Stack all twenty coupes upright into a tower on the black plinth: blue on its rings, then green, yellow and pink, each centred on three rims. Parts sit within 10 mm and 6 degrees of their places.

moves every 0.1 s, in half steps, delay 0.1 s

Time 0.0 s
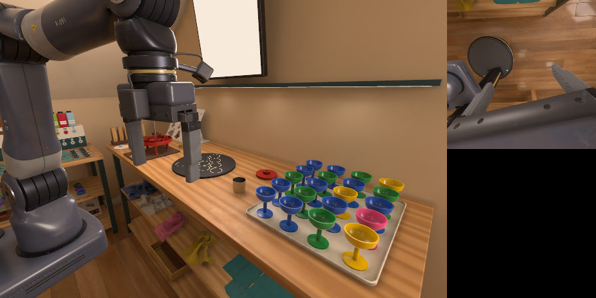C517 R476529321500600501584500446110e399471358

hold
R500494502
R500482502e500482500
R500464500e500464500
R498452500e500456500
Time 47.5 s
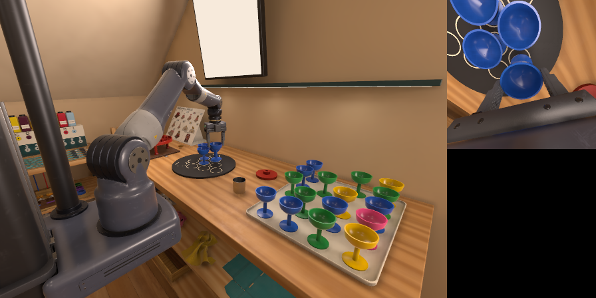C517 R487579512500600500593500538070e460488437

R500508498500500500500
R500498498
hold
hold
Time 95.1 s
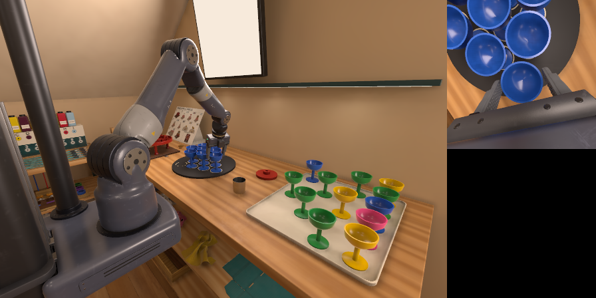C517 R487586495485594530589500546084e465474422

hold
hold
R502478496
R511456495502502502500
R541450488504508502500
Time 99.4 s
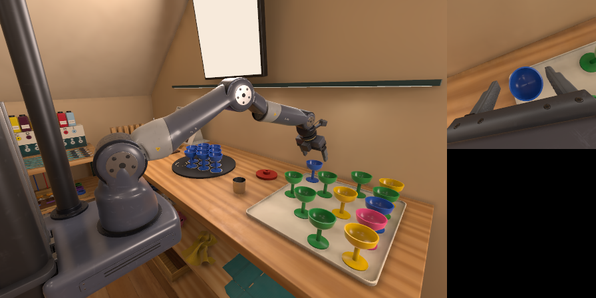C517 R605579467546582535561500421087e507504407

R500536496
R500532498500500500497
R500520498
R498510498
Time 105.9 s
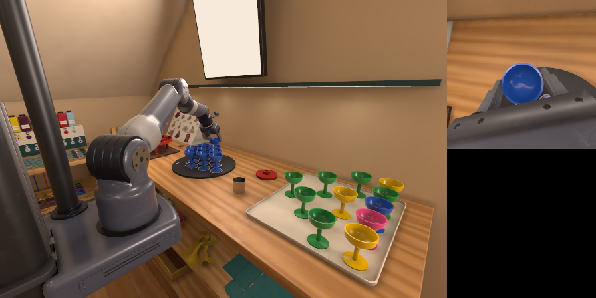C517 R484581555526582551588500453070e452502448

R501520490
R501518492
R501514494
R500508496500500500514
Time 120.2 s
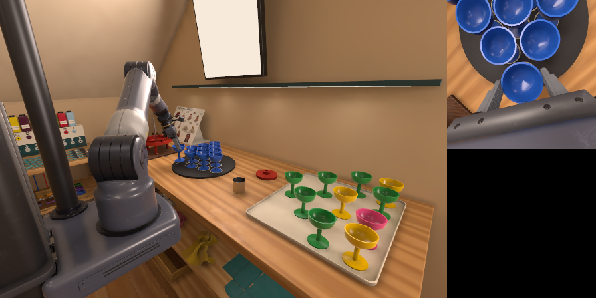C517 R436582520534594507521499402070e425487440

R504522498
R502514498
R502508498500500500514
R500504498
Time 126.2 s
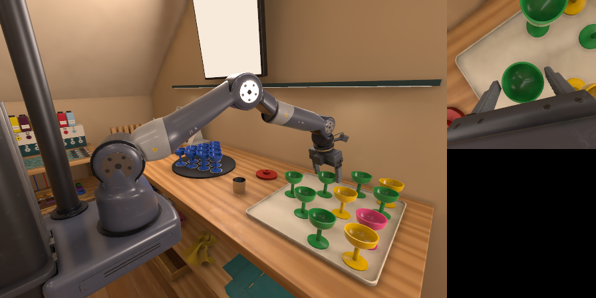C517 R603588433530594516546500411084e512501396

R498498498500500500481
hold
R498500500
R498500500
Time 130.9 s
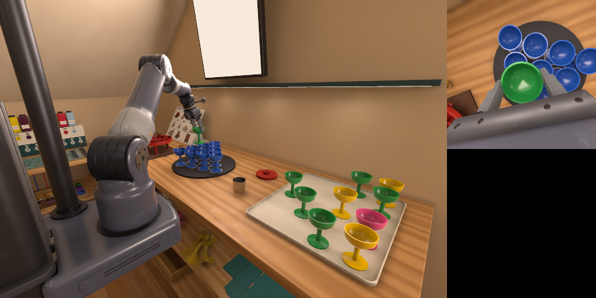C517 R463559532528594521561500420069e440483438

hold
R502498496
R503498494
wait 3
R500506498
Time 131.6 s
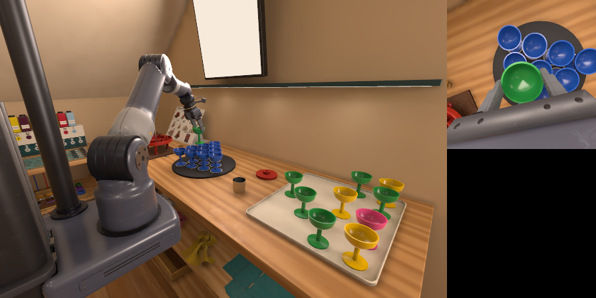C517 R464559532528594521561500420069e440482437

R500516498
R500520496
R500518496
R500512498
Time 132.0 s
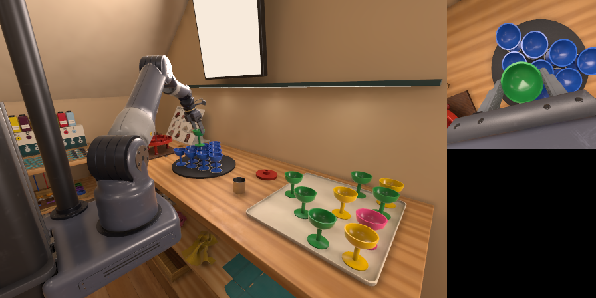C517 R464562532528594521561500420069e440483438

R500508498500500500515
hold
hold
hold
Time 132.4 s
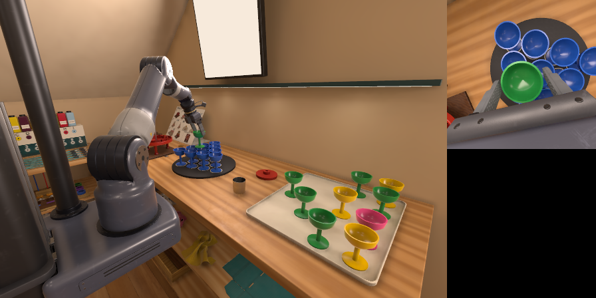C517 R464564532528594521561500420083e440484439

hold
hold
R501474494
R505450488
R527440471500500502500
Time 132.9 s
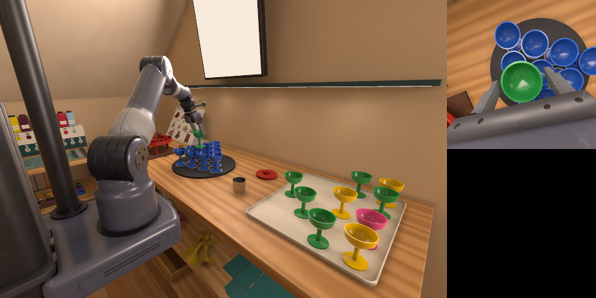C517 R464562532528594521561500420084e440483438

R551446449500502502503
R569466433500504502500
R576490425498506502500
R580508424498506504500
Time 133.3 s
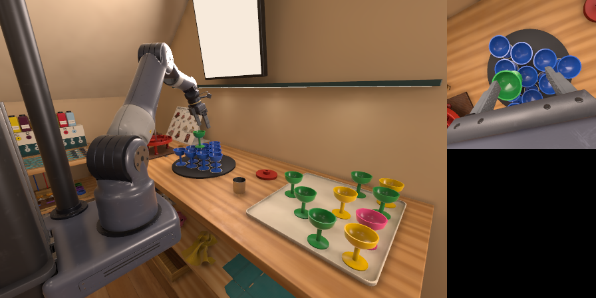C517 R473552522527594521559501420087e444474429

R580516424498508504500
R580520424498508502500
R578522425498508502500
R578524423498508504500
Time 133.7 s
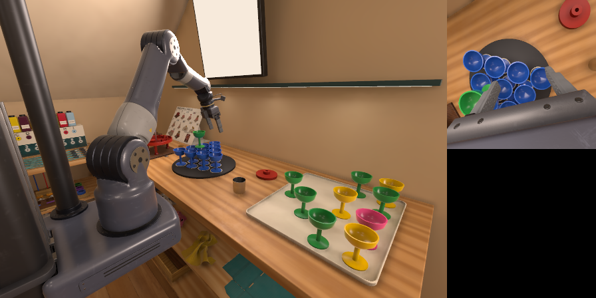C517 R491555506526595518555501417087e452468421

R578522425498510504500
R578522425498510504500
R578522425498508504500
R578522425498508504500
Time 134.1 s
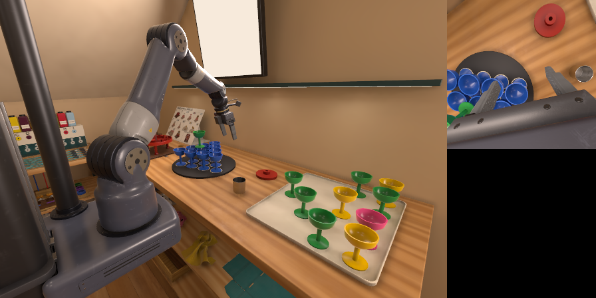C517 R508560490524596514549501413087e459466414

R578524425498510504500
R578524423498510504500
R576522425498510504500
R578522425498510504500
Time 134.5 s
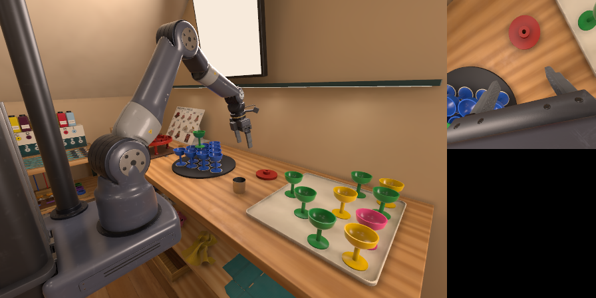C517 R525566475521597511543501410087e468466409

R578522425498508504500
R576522425498508502500
R576524425498508502500
R578524427498506504500
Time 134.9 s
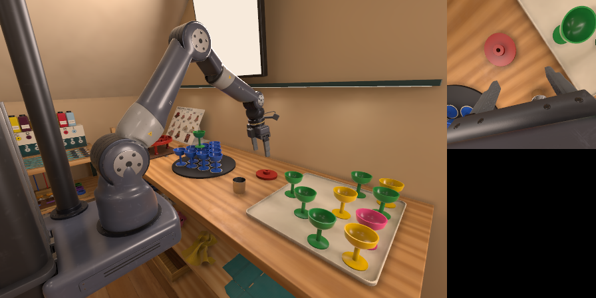C517 R543571458519598509537501407087e477469405

R578522427498506504500
R576522425498506502500
R572522429500506500500
R560516442500504500500
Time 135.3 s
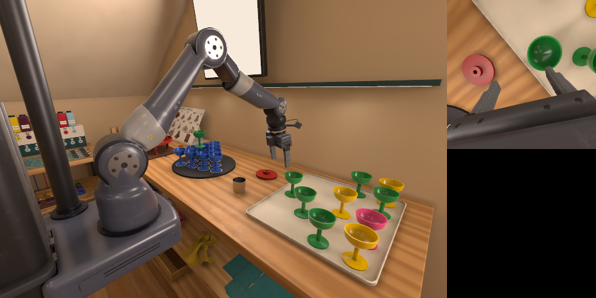C517 R562577441517598506532500405087e491476399

R542510458500504500500
R520506478
hold
hold
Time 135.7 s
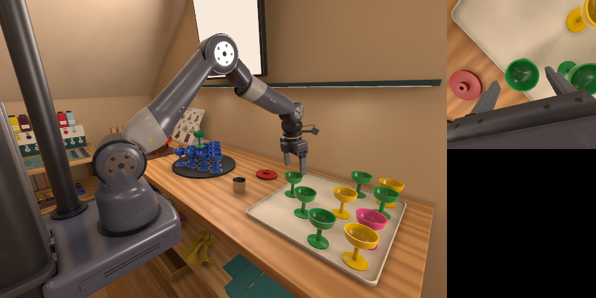C517 R569580433516598506530501405087e495478397

hold
hold
hold
R498498502
hold
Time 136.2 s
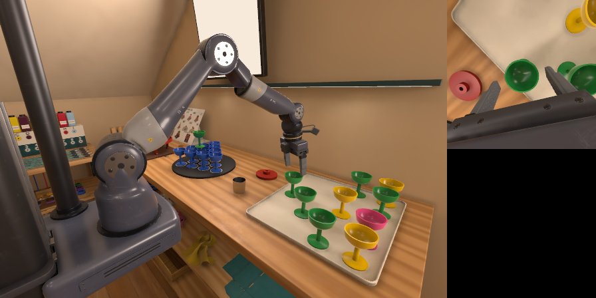C517 R569580434517598506530501405087e494478397

hold
R498498498
hold
R498500498
R498514498498500502500
R498530498
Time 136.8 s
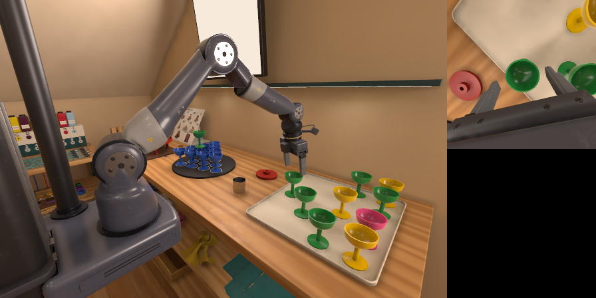C517 R569580434517598506530501405087e494478397

R500536500
R500532500500500500497
R498522500
R498508498
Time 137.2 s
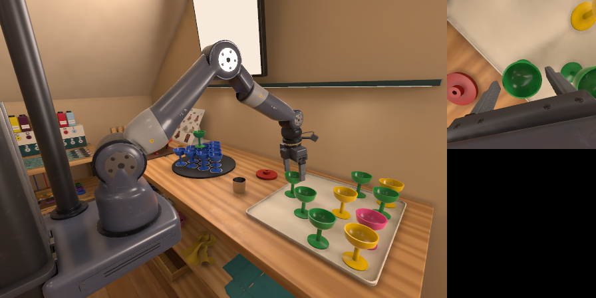C517 R569587434516599505530500405084e497482399

R498502498
hold
hold
R498498498500500498481
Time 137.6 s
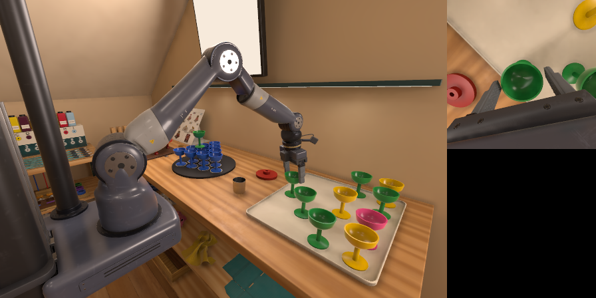C517 R569589434516599505530500405084e498482399

hold
hold
hold
hold
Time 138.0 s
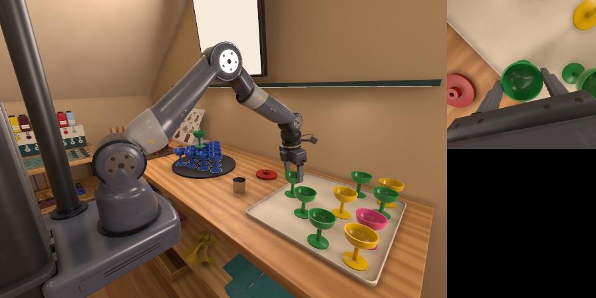C517 R569589434517598505530500405071e497482399

hold
R498476500500500500493
R498450500500500500504
R498420500
R498402500
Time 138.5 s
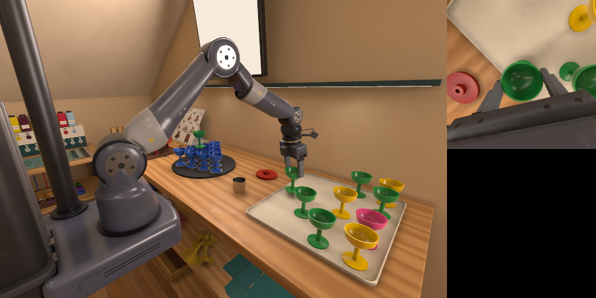C517 R569582434517598505530500405070e496480398

R489394507
R478400518
R460414538
R444434555
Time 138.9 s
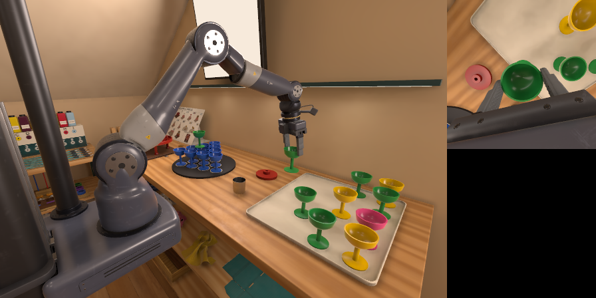C517 R566559437517598505530500405071e488472396

R433460566
R426482571
R424496575
R424500577
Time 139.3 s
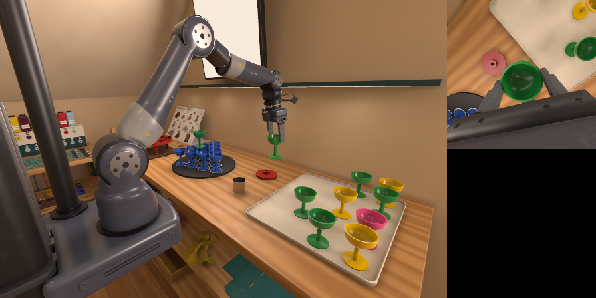C517 R552552452517598505530499405071e479467399

R422502577
R422504575
R424502573502500500500
R426502575
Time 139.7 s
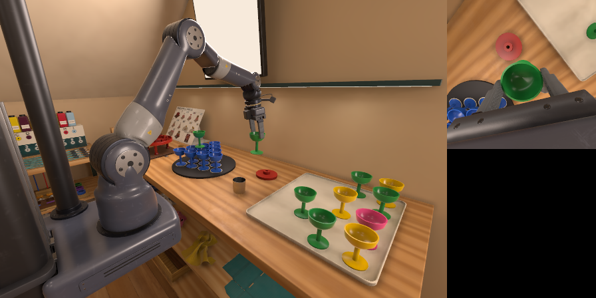C517 R535553469517599504530499405071e472466406

R424502575
R424504575
R424502575
R424502573
